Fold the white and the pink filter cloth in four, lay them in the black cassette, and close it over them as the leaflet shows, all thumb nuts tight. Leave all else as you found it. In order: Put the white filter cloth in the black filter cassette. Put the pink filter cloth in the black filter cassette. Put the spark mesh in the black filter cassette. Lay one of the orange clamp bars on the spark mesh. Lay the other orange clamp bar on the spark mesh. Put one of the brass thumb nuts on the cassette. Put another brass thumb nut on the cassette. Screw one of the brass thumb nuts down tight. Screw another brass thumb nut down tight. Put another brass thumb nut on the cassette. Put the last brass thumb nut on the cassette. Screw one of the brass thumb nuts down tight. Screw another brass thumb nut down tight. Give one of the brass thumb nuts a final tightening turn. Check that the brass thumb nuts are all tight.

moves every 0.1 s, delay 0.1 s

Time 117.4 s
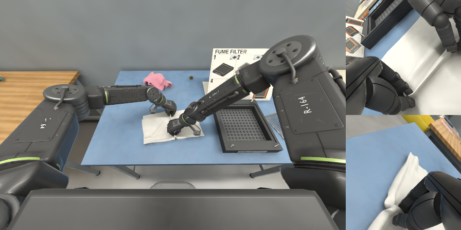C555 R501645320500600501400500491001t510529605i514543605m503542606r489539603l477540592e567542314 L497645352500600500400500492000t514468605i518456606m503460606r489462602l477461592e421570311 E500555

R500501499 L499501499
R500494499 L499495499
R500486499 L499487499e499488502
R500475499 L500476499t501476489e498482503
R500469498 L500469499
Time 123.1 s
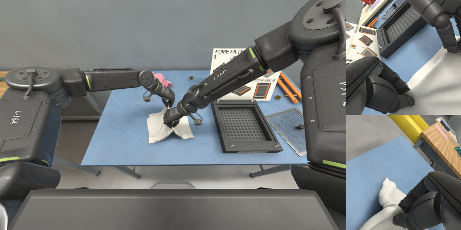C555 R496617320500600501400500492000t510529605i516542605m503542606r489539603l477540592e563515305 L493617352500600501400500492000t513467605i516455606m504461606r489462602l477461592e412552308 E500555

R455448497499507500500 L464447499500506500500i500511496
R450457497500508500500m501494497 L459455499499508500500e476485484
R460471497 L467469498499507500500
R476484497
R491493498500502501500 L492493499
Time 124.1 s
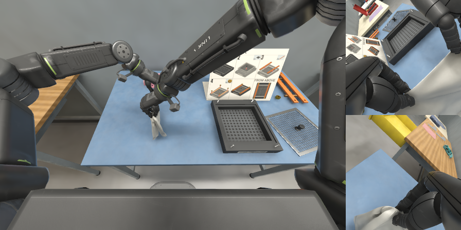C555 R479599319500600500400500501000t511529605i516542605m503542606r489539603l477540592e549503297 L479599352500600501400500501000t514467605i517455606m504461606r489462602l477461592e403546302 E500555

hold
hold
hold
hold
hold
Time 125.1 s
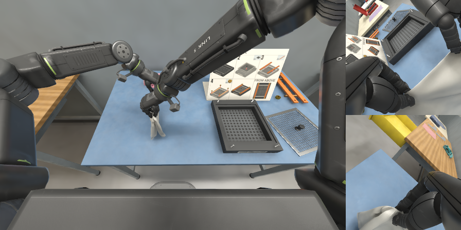C555 R479599319500600500400500501000t511529605i516542605m503542606r489539603l477540592e549503297 L479599352500600501400500501000t514467605i517455606m504461606r489462602l477461592e403546302 E500555

hold
hold
hold
hold
hold
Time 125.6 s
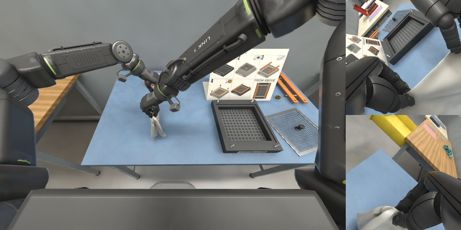C555 R479599319500600500400500501000t511529605i516542605m503542606r489539603l477540592e549503297 L479599352500600501400500501000t514467605i517455606m504461606r489462602l477461592e403546302 E500555

hold
hold
hold
hold
hold
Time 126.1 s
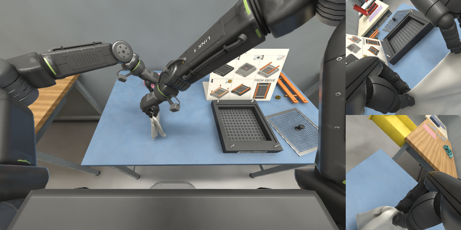C555 R479599319500600500400500501000t511529605i516542605m503542606r489539603l477540592e549503297 L479599352500600501400500501000t514467605i517455606m504461606r489462602l477461592e403546302 E500555

hold
hold
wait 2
B500499500
B500493500
B500484500
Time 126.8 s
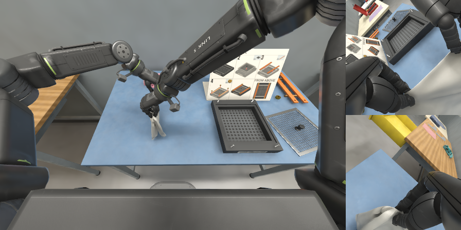C555 R479599319500600500400500501000t511529605i516542605m503542606r489539603l477540592e549503297 L479599352500600501400500501000t514467605i517455606m504461606r489462602l477461592e403546302 E500555

B500473500
B500463500
B500454501
B500447501
B500441500
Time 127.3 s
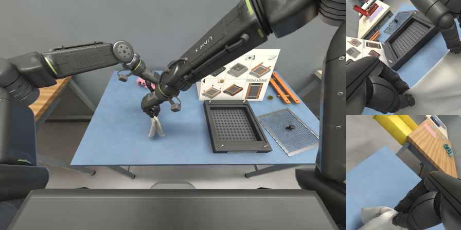C555 R480599319500600500400500501000t511529605i516542605m503542606r489539603l477540592e551503297 L480599352500600501400500501000t514467605i517455606m504461606r489462602l477461592e405546303 E500555

B500437500
B500433501
B500431501
B500432500
B500434500
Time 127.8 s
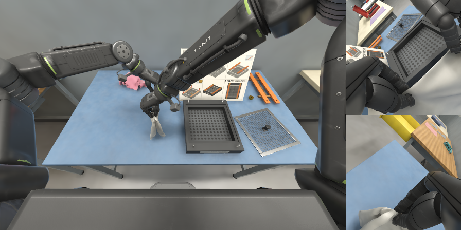C555 R479599319500600500400500501000t511529605i516542605m503542606r489539603l477540592e550503297 L479599352500600501400500501000t514467605i517455606m504461606r489462602l477461592e404546302 E500555

B500437501
B500441501
B500448500
B501456500
B501465500
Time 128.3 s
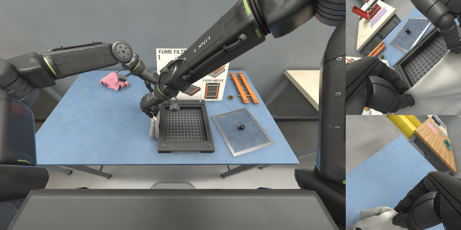C555 R478599319499600500400499501000t511529605i516541605m503542606r489539603l477540592e548503297 L478599352500600501400500501000t514467605i517455606m504461606r489462602l477461592e402546302 E500555

B500475500
B499485500
L497499498
hold
hold
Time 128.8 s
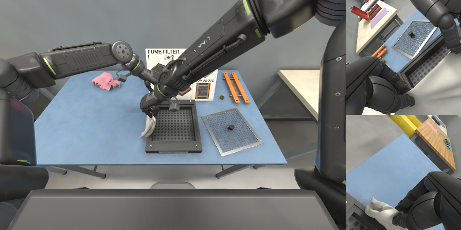C555 R478599319499600500400499501000t511529605i516541605m503542606r489539603l477540592e548503297 L478599352500600501400500501000t514467605i517455606m504461606r489462602l477461592e402546302 E500555

hold
hold
hold
hold
hold
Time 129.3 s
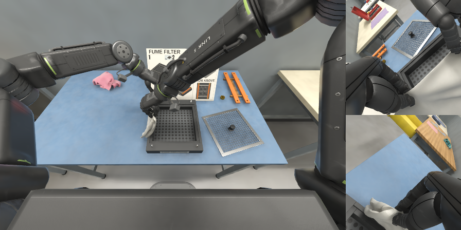C555 R479599319500600500400500501000t511529605i516541605m503542606r489539603l477540592e549503297 L479599352500600501400500501000t514467605i517455606m504461606r489462602l477461592e403546302 E500555

hold
hold
hold
hold
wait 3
R517505498 L517505499
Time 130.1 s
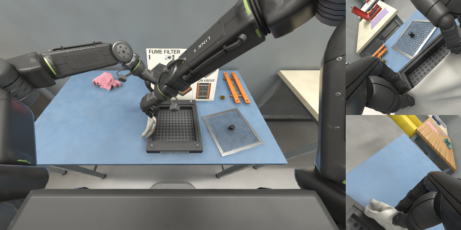C555 R479599319500600500400500501000t511529605i516541605m503542606r489539603l477540592e549503297 L479599352500600501400500501000t514467605i517455606m504461606r489462602l477461592e403546302 E500555

R533511498 L533511499
R546518498 L546517498499500500500
R551521498 L551521499t501481492e535508520
R550525498 L550525498500499500500e536510519
R547529498 L547529498e538510518
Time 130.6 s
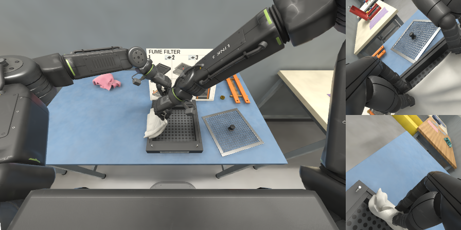C555 R494605319499600500400499501000t511529605i516541605m503542606r489539603l477540592e562507299 L494605352500600500400500501000t514467605i517454606m504461606r489462602l477461592e413549309 E500555

R544533498e544531510 L544533498
R542536498e547539510 L541535499
R539539498e546544510 L539539499
R536542499e541546508 L536541499
R531543499e535546506 L531543498
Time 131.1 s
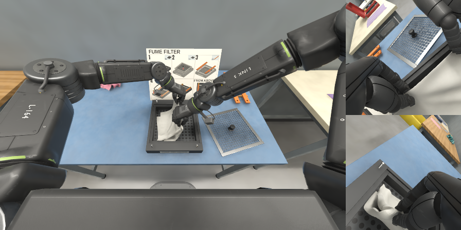C555 R509618319499600500400499501000t511529605i516541605m503542606r489539603l477540592e577518302 L509618351500600500400500500000t514466605i517454606m504461606r489462602l477461592e425553313 E500555

R527543498e527545505 L527543498
R522541498e520540504 L521540498
R517539498e514536504 L517538498
R513537498e510534504 L513536499
R511534499 L510534499
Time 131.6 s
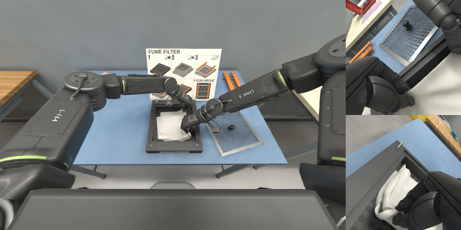C555 R519636319499600500400499501000t511529605i516541605m503542606r489539603l477540592e588537305 L519636351500600500400500500000t514466605i517454606m504461606r489462602l477461592e438565315 E500555

R507524499 L506524499
hold
L501505499
hold
R500501498 L500500499500500500500
